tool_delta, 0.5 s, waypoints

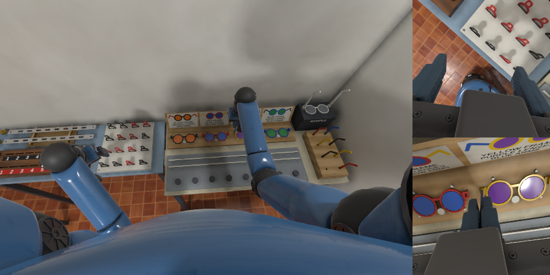R 145 760 483, 0 100 10, 100 -1 8, 8. L -419 645 250, -22 92 31, 81 0 58, 94. Base. Camera 857, 0 88 47, 100 0 0

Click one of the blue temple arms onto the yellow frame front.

R500501500501499500515 L501502501500500500500 B500500500
